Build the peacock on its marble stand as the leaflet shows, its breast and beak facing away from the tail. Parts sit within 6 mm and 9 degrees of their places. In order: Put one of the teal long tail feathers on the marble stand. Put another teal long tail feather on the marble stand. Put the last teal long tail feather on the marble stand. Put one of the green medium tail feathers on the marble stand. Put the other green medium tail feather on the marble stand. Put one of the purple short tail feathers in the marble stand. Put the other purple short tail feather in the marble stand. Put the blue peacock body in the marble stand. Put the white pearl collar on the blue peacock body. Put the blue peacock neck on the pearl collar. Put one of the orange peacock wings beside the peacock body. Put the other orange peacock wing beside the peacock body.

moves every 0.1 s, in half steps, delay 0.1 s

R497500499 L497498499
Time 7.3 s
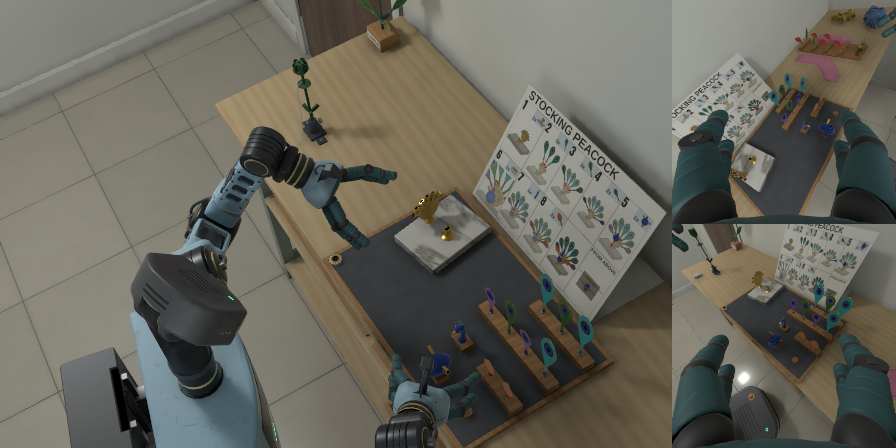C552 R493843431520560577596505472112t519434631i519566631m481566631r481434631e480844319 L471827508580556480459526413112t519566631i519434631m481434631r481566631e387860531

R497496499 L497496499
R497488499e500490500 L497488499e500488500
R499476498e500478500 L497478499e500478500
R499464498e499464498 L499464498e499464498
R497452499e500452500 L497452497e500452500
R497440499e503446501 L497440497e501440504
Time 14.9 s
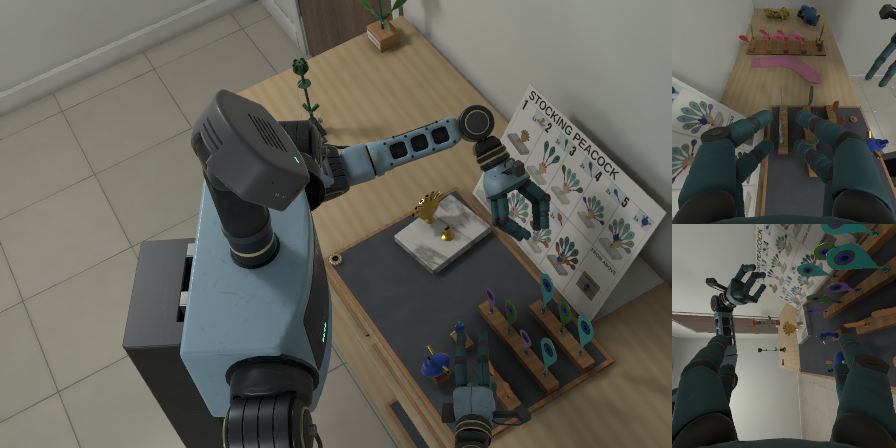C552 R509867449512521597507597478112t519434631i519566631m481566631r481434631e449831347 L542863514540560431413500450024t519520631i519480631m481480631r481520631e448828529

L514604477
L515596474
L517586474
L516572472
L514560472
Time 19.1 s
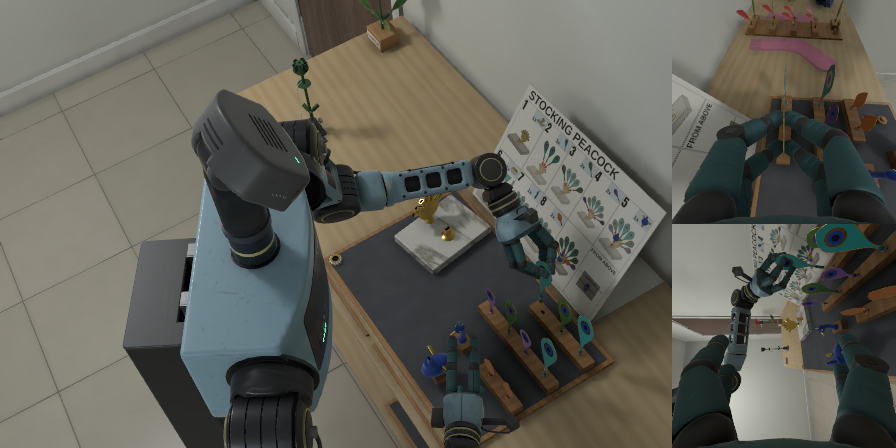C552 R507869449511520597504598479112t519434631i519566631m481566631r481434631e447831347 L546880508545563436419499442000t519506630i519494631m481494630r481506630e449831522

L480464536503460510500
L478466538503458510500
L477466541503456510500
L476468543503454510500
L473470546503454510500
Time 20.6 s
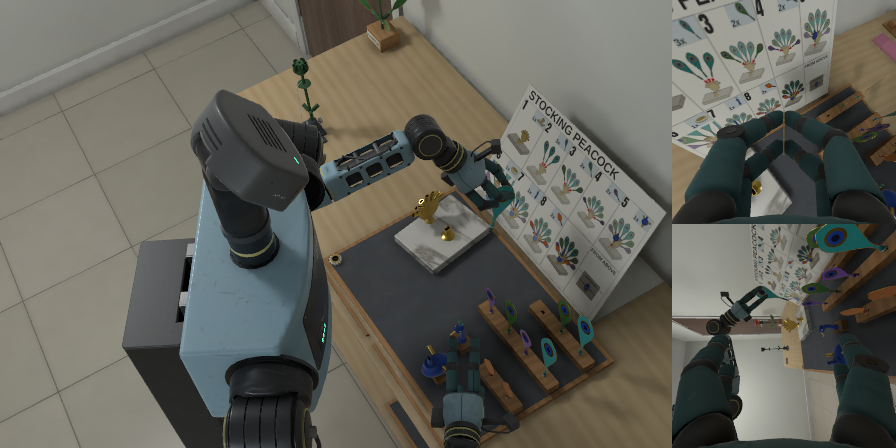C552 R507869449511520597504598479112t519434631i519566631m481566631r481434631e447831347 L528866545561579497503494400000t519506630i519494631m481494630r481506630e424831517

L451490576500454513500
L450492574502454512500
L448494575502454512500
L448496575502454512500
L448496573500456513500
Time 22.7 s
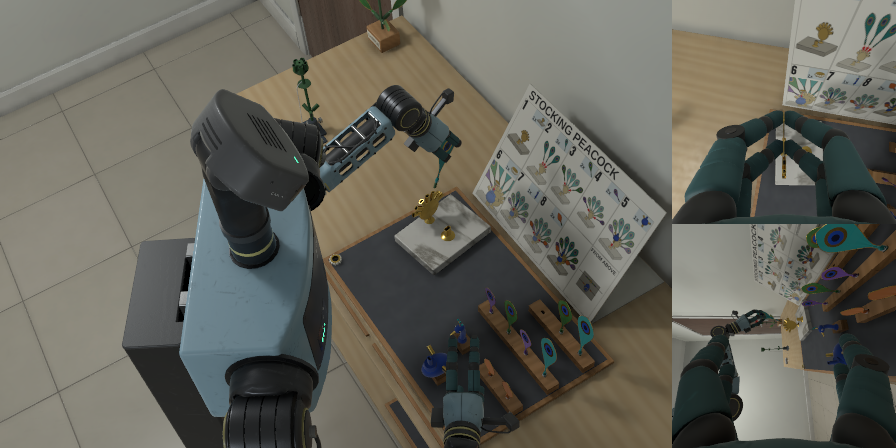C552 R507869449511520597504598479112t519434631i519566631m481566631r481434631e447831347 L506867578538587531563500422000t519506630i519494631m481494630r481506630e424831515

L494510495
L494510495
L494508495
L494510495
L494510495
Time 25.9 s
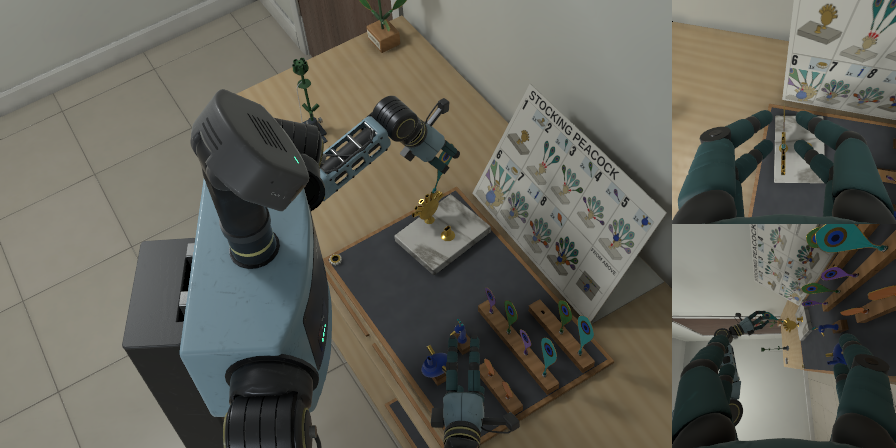C552 R507869449511520597504598479112t519434631i519566631m481566631r481434631e447831347 L503868575538587531563500422023t518520631i519480631m481480631r481520631e421831512

L510438451499522498500
L527454439499532498500
L544468432501540496500
L555482428501544496500
L563490426500548494500
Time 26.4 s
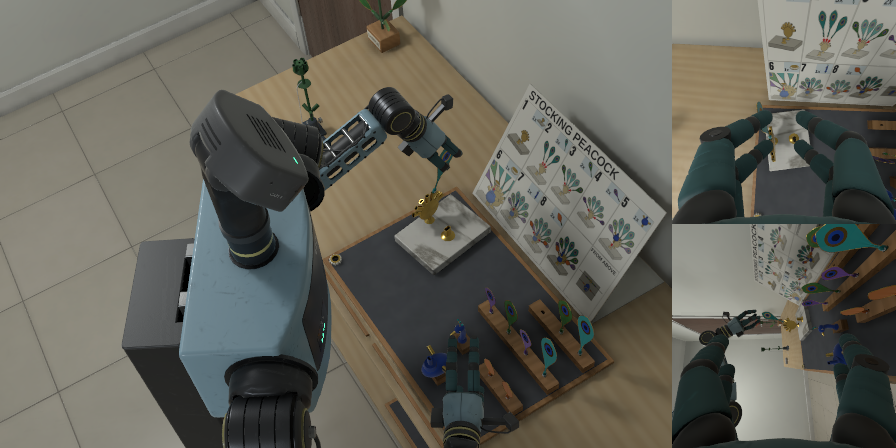C552 R507869449512520597504598479112t519434631i519566631m481566631r481434631e447831347 L507858564545586524547500412023t518520631i519480631m481480631r481520631e419830514

L568498422500550494500
L573502420502550493500
L576508415502550493500
L581510412502550493500e535502525
L584514407500550494500
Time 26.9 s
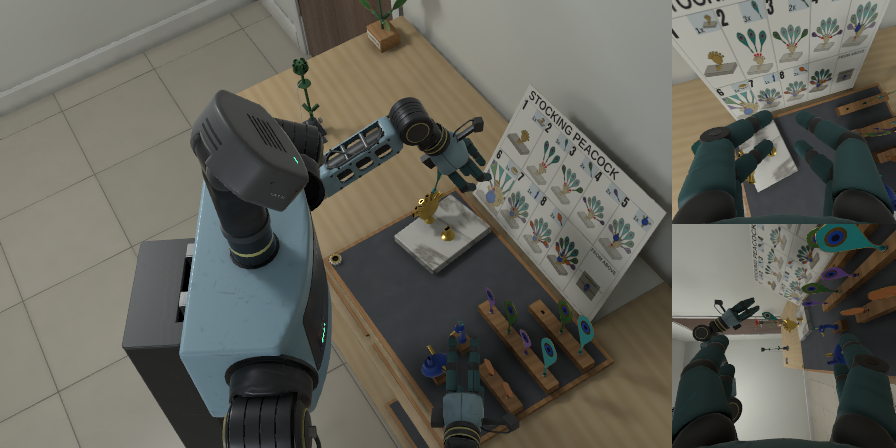C552 R507869449512520597504598479112t519434631i519566631m481566631r481434631e447831347 L522858547553584507514500401023t518520631i519480631m481480631r481520631e424831517

L585516404500550494500
L585520402498550494500
L583522403498550494500
L578526402498550494500
L576528403496550495500
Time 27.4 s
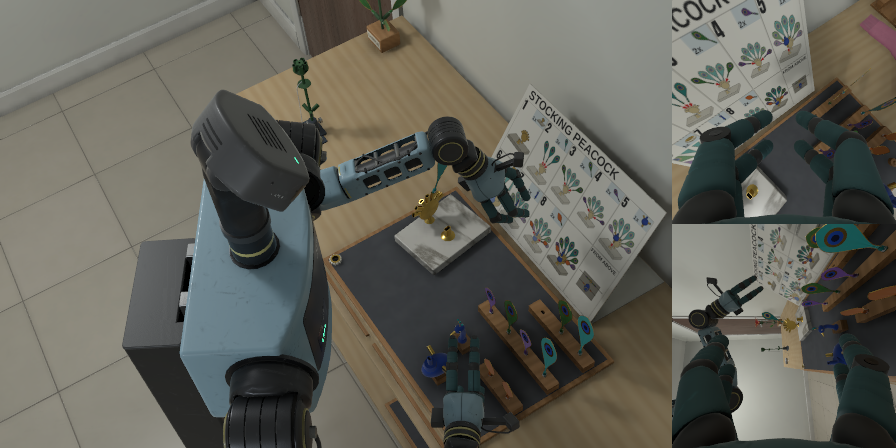C552 R507869449512520597504598479112t519434631i519566631m481566631r481434631e447831347 L540862526555582488478500402023t518520631i519480631m481480631r481520631e437832521

L570532403496550495500
L565534406497550497500
L559538408497550497500
L552540410497548497500
L544542415497548497500
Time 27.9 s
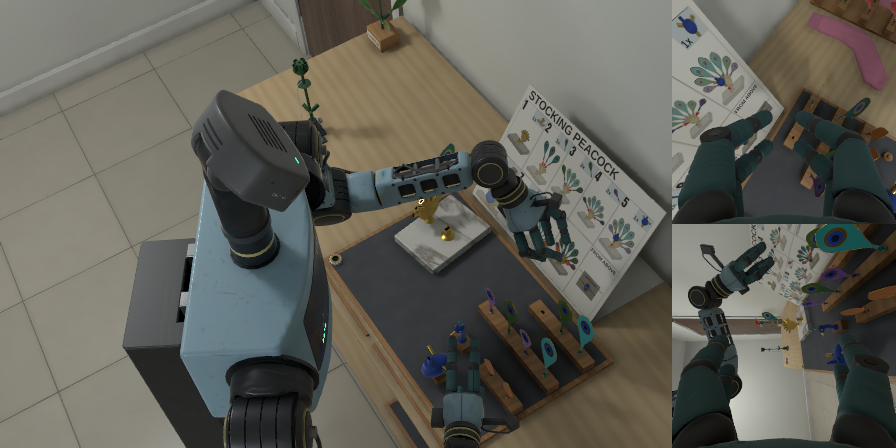C552 R507869449512520597504598479112t519434631i519566631m481566631r481434631e447831347 L554870506549581467445499416023t518520631i519480631m481480631r481520631e452831520

L539546417499550496500
L531552419499548498500
L523556421499546498500
L515558426499540498500
L507558437499532496500
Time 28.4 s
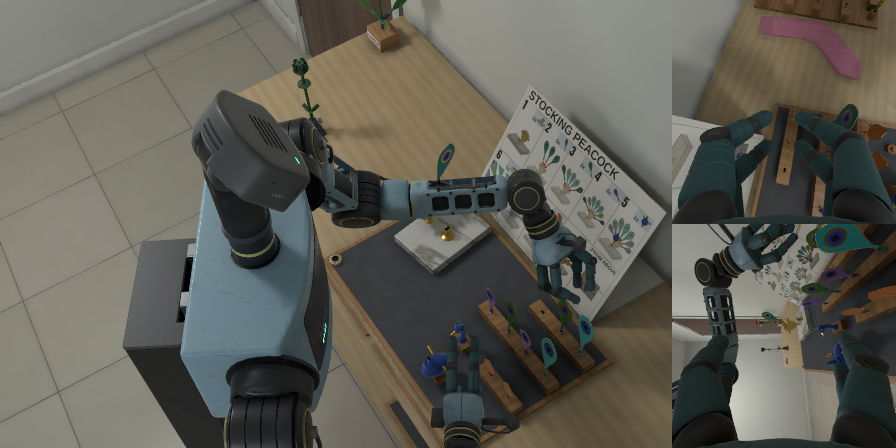C552 R507869449512520597504598479112t519434631i519566631m481566631r481434631e447831347 L561880489536580452420499440023t518520631i519480631m481480631r481520631e466830515

L503554451499522498500
L504546467
L504536480
hold
hold
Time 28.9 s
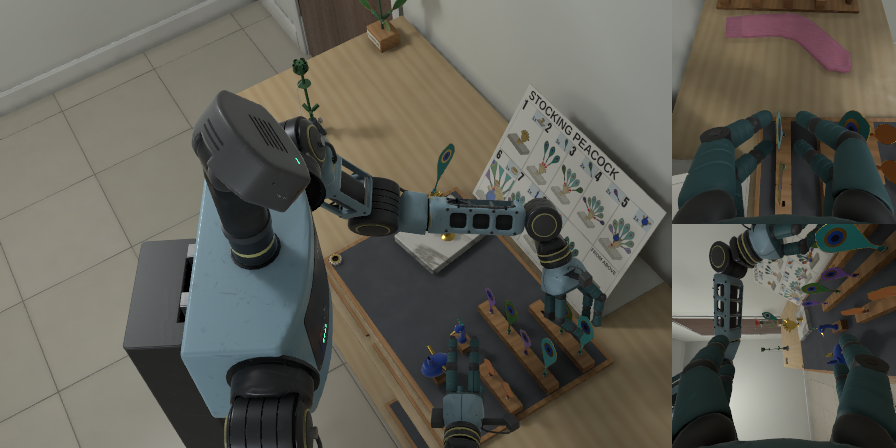C552 R507869449512520597504598479112t519434631i519566631m481566631r481434631e447831347 L562891480530579447413499450023t518520631i519480631m481480631r481520631e471829511

L497500499
hold
hold
L497500499501500497500t500496500i500505500m500504500r500496500
R497500499
hold
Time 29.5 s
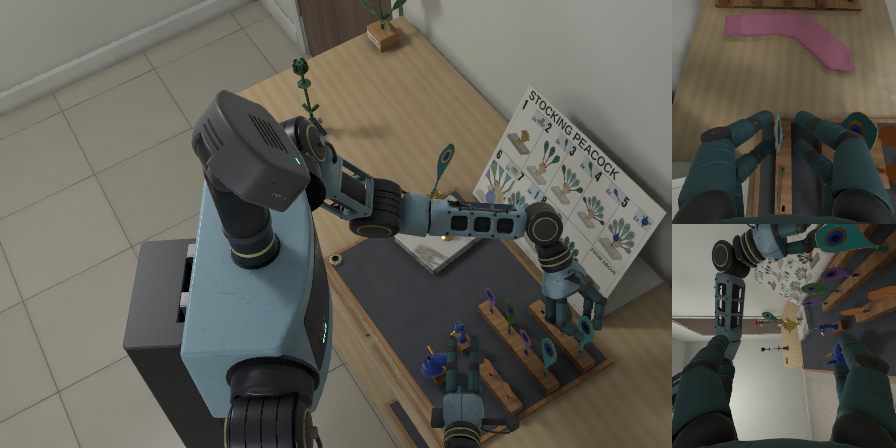C552 R507869449511520597504598479112t519434631i519566631m481566631r481434631e447831347 L562891480531579448413500450018t518517631i519483631m481482631r481517631e471829510

Lt500496500i500505500m500504500r500496500
Lt500496500i500505500m500504500r500496500
Lm500504500r500496500
Lt500496500i500505500m500504500r500496500
Lt500496500i500505500m500504500r500496500
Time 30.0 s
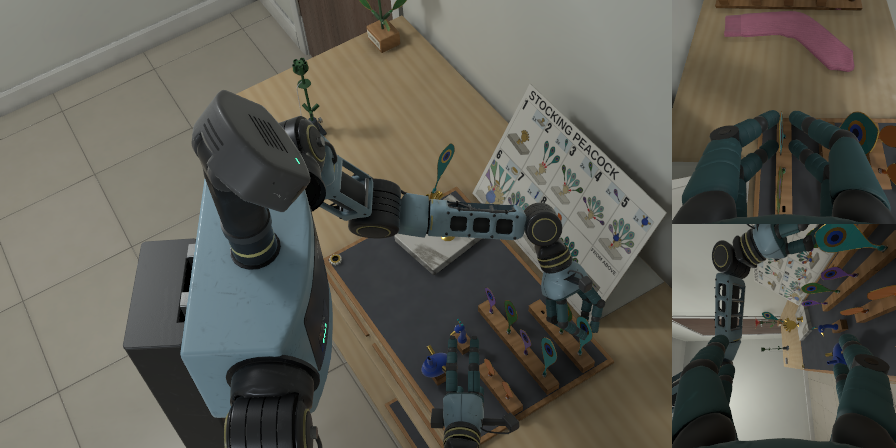C552 R507869449511520597504598479112t519434631i519566631m481566631r481434631e447831347 L562891480531579448413501450007t518512631i519489631m481487631r481512631e471829510

Lm500504500r500496500
Lt500496500i500505500m500504500r500496500
Lt500496500i500504500m500504500r500496500
Lt500498500i500501500m500504500r500496500
Lt500501500m500504500r500496500
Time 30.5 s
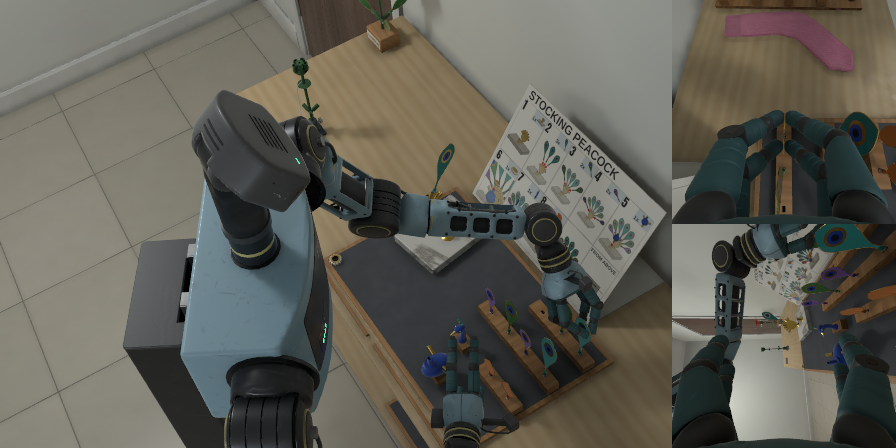C552 R507869449511520597504598479112t519434631i519566631m481566631r481434631e447831347 L562891480531579448413501450000t518508631i519493632m481492631r481508631e471829510

Lt500497498i500506497m500504498r500496498
L497494499t500493497i500513494m500509495r500491495
L497484499t500489495i500517491m500515492r500485492
L497470499
L497456499
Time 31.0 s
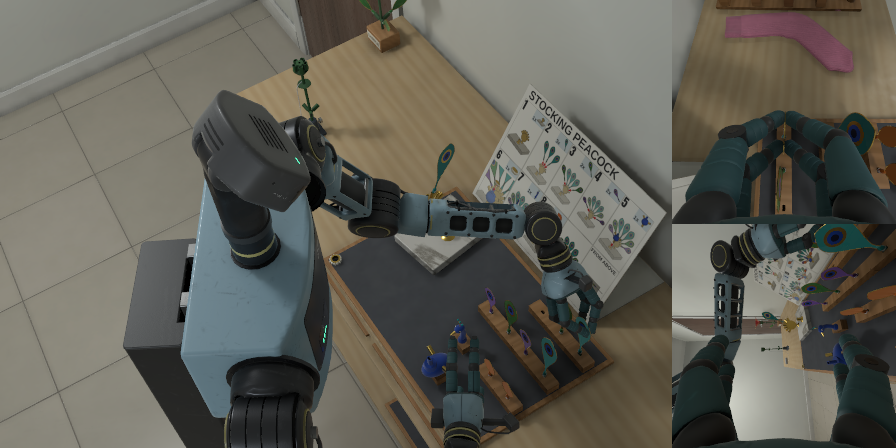C552 R507869449511520597504598479112t519434631i519566631m481566631r481434631e447831347 L562889480531579448413501450000t518507630i519495631m481494630r481506630e470830511

L491452499500496500500
L483452499500490500500
L473458500500482500500
L464462505500474500500
L456466512500466500500
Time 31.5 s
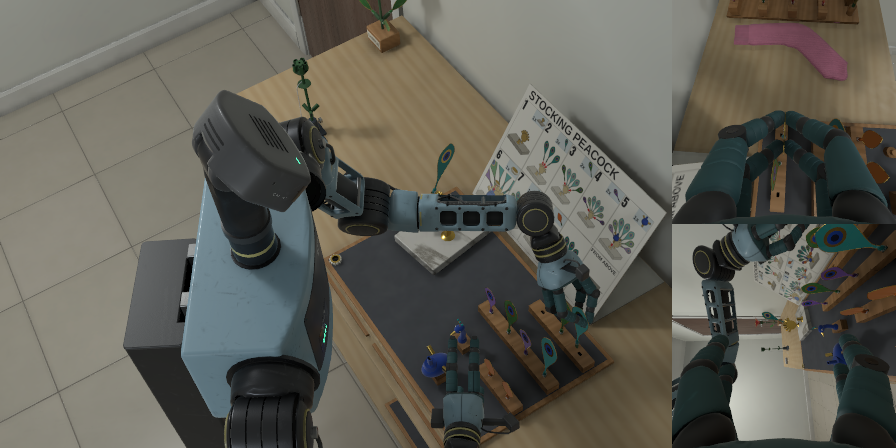C552 R507869449511520597504598479112t519434631i519566631m481566631r481434631e447831347 L559880480535580451418501443000t518507630i519495631m481494630r481506630e463832513

L450468522499460498500
L447470531501456497500
L446472542501454497500
L443474552502452499500
L441476560502452499500
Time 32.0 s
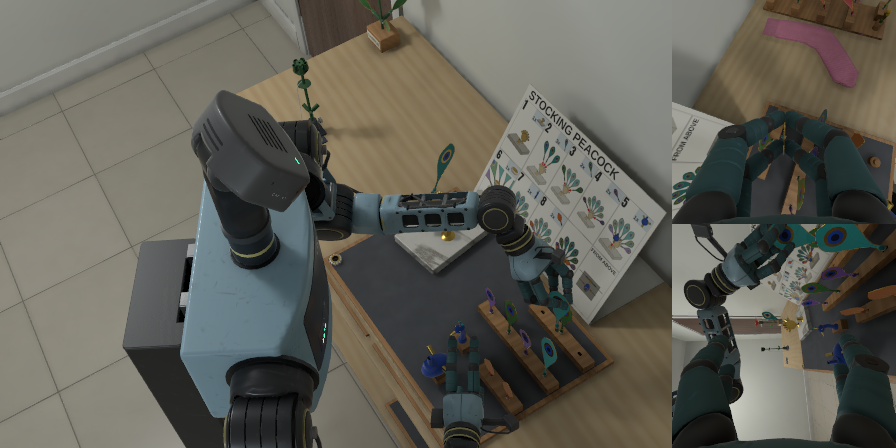C552 R507869449511520597504598479112t519434631i519566631m481566631r481434631e447831347 L549874488549579465440502420000t518507630i519495631m481494630r481506630e445834514

L439478572504452499500
L437478581504452499500
L434480590504450501500
L433482594503450501500
L431484601501450502500
